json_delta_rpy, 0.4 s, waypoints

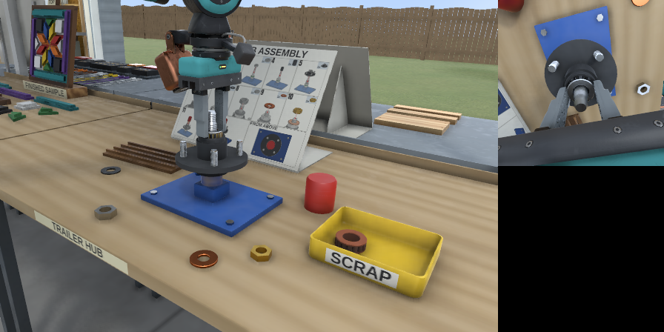R 545 -258 147, 0 0 -100, -100 -7 0, 38. Base. Camera 77 -719 325, 73 58 -36, 63 -77 3

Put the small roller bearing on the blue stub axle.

{"arm": {"position": {"x": -0.2, "y": 0.3, "z": -1.8}, "grip": 0.52}}
